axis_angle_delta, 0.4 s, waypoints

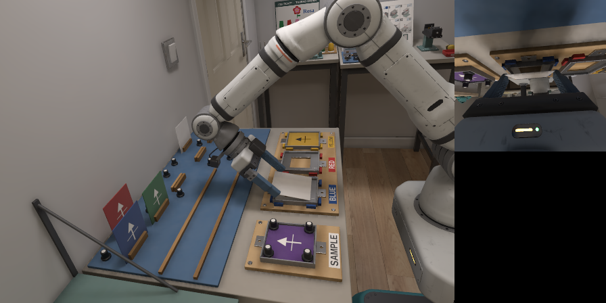R 476 25 48, -70 4 -71, -6 -100 0, 96. Base. Camera 403 676 506, 25 -84 -48, -97 -21 -13

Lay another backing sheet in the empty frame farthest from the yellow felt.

position: -1.1 0.1 -0.9; gripper: 9.5
base: 0.0 0.0 0.0
